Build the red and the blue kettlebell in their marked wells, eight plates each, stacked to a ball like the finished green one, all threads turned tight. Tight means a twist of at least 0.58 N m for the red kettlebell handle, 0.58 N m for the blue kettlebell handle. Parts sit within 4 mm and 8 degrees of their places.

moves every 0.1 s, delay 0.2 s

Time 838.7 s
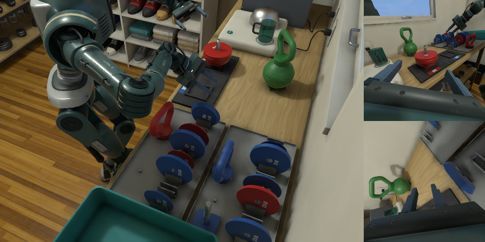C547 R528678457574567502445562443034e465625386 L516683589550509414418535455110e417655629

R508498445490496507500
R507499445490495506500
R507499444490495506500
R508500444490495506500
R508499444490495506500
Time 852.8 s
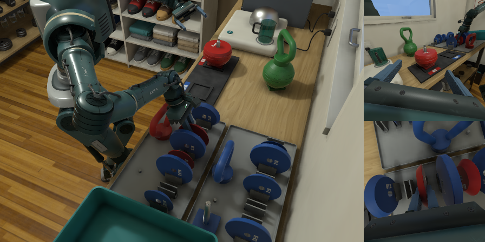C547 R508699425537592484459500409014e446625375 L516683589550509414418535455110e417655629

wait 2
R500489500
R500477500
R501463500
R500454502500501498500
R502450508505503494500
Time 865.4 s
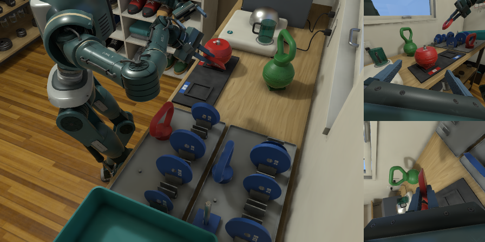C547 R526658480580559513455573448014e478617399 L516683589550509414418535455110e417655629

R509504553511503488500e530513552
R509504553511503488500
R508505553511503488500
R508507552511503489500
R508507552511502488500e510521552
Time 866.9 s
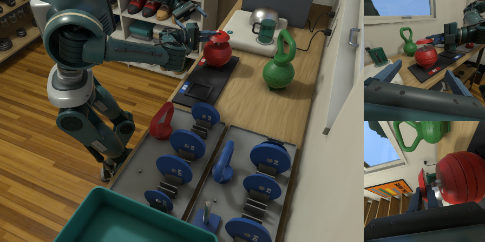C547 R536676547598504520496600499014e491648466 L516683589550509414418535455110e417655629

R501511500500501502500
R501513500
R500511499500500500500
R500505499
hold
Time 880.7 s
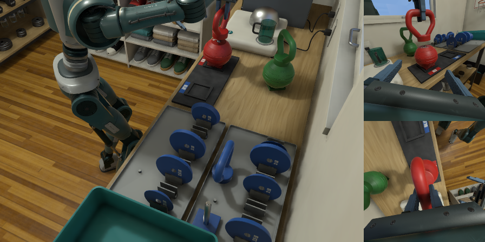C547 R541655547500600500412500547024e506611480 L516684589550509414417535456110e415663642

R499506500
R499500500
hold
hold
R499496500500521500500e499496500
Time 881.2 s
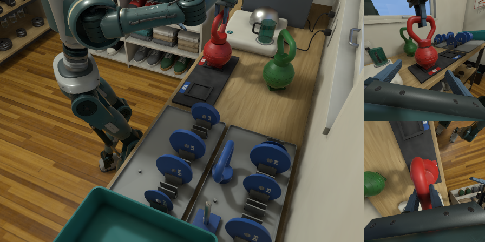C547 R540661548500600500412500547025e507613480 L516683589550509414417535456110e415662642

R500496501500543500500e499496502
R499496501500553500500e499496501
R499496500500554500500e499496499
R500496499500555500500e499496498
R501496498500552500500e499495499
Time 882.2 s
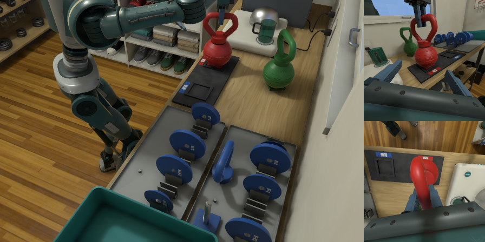C547 R540661547500600500511500599024e506611480 L516684589550509414417535456110e415663643

hold
R501494500500500500512
hold
R500495500
hold
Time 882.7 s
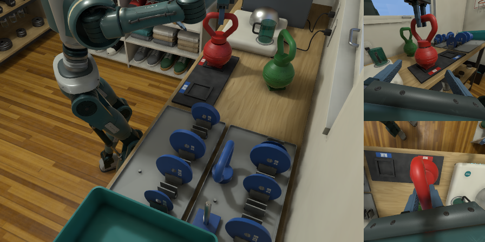C547 R540659547501600500512500599035e506610480 L516683589550509414418535456110e415662643

R499500499499500500494
R495484495500499500500
R489469490501499500473e497483487
R478476481
R469489472500500500475
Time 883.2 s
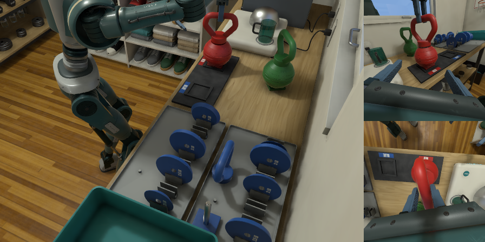C547 R538654547500600500511500599025e506608478 L516684589550509414417535455110e415663643

R470507476
R479524491
R484528505498495503500
R485526512497492504500
R487519510498493504500
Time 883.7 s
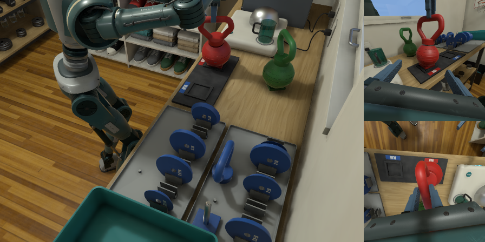C547 R530655539504600502510498599025e505608467 L516683589550509414418535456110e415662642

hold
hold
hold
R492515512498496503500
R492515527498492503500e502502529
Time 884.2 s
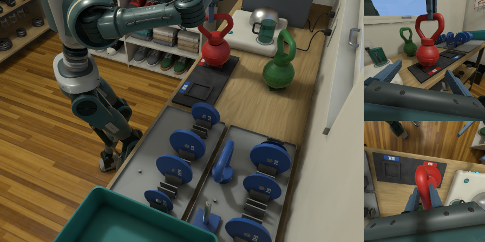C547 R529656542503600502505498600025e506609470 L516683589550509414417535456110e415663642

R500515539498489503500
R515513538498489503500
R533512531501489502500
R546514524502488501500
R547515502501488500500
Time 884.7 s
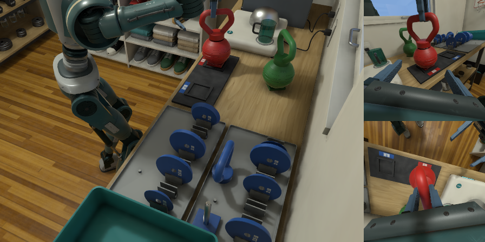C547 R536656556501600500491501600025e505609489 L516683588550509414418535456110e415663642

R543515478500489499500
R539514450499492498500e507505470
R521516440498492499500e508502448
R492517448498491499500e505503436
R468513465499490500500e500503441
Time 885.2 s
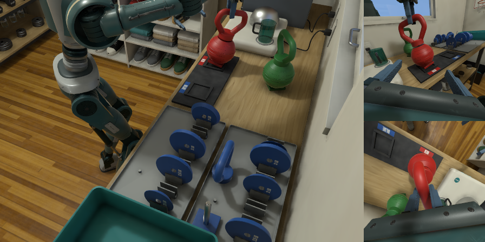C547 R551656543501600501472499596025e506611484 L516683589550509414418535456110e415663642

R452510482497490501500e498502460
R450511492497492502500e498502478
R459510514498492502500e501501505
R474507533498492502500e503501528
R485507550499489503500e503501547
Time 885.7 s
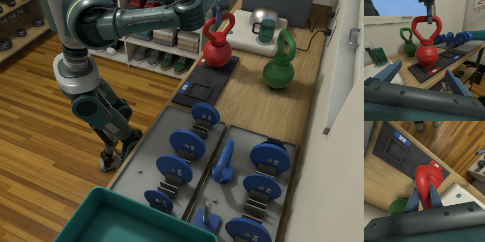C547 R532658539503600501457500590025e506610467 L516683589550509414417535456110e415663643

R500507552499488503500
R524506539500489502500
R543509531502488501500
R550511508501489500500
R543511486501488499500
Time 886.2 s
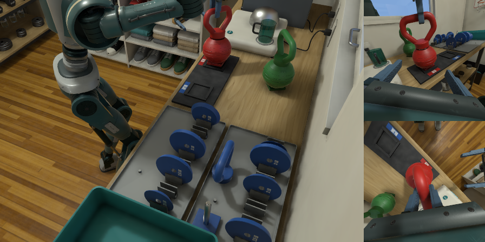C547 R540657557500600499443500582025e505611492 L516683588550509414417535456110e415662642

R536510460500490497500
R527511442499493498500e508500453
R501512444498493500500
R476510457498491500500
R457506480499490500500
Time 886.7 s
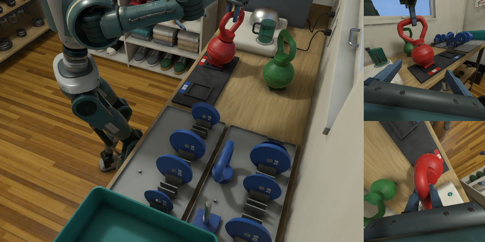C547 R550659539501600501429500570025e506612479 L516683588550509414417535456110e415663642

R450506490498491501500
R455506508498491502500
R468503528499492501500e501495519
R478503548500489503500
R493505553499488502500
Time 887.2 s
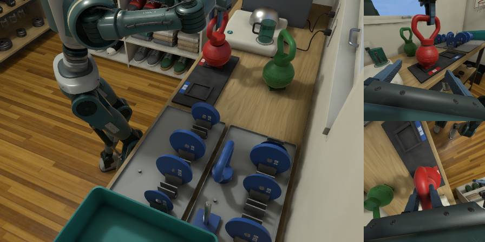C547 R532659541503600501418502558025e506611470 L517683588550509414417535456110e415663642

R518505542499489502500
R539507535501488501500
R549510516501489500500
R546511493501488500500
R538496465501491498500
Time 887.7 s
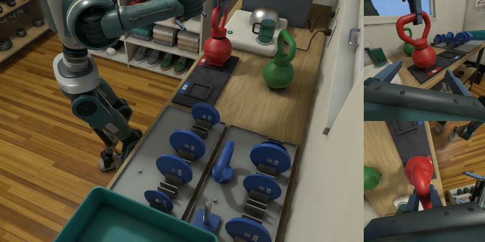C547 R542661560499600499409500541025e505613494 L516684589550509414417535455110e415663642

R522495449500491498500e506496462
R500495447500491498500e506493442
R477493453499490500500
R457494469499490501500
R449494489499490501500
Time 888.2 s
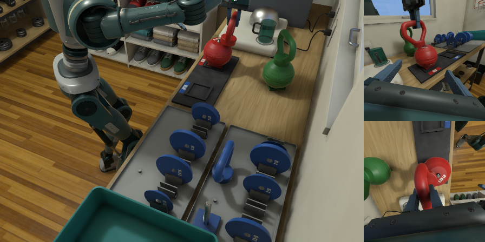C547 R549661538501600501403501525025e507613474 L517683589550509414417535456110e415663643

R450495514499490501500
R457497533499490502500e501497516
R474501547500489502500e503498537
R495504553500489502500e501500549
R521503548501490501500e498502552
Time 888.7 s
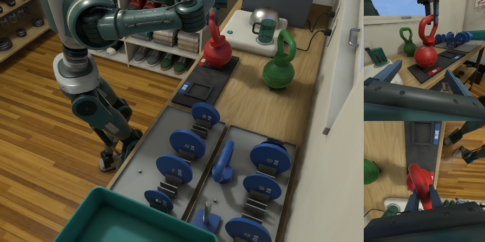C547 R527659545501600499400501509025e506612473 L516683589550509414418535456110e415662642

R539503537502490500500e495503549
R549497514502490499500
R551496492501490498500
R544497469500491497500
R530498456500491497500
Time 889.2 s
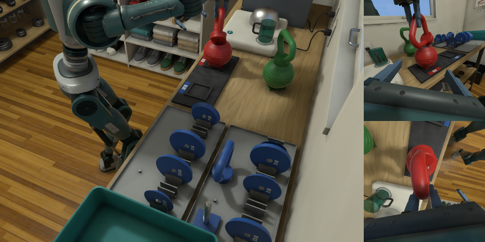C547 R545661558498600501400498490025e505613496 L516683589550509414418535455110e415662643

R511498454499490498500
R497499460499490499500e504499456
R489495474499491500500e501496467
R487487485499492500500e499494479
R488469497499494500500e498487496
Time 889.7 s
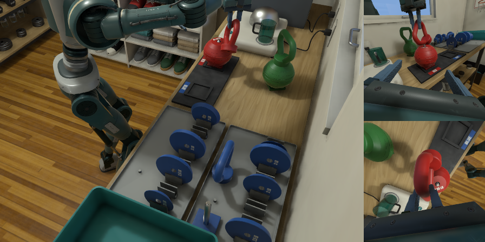C547 R552662538501600501404501474025e507614477 L517684589550509414417535456110e415663642

R489460506499498500523e497479508
R479466521
R469487530
R479501522
R493502508499500501500
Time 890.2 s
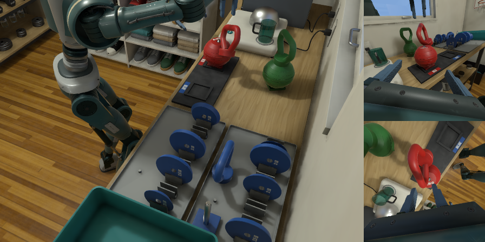C547 R542649545501600501405502469047e506608479 L516683589550509414418535456110e415663642

R499501500
hold
hold
hold
hold
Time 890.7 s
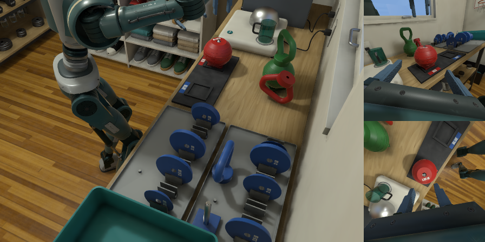C547 R540650547501600500405501469048e506608481 L516683589550509414417535456110e415663642

hold
hold
hold
hold
hold
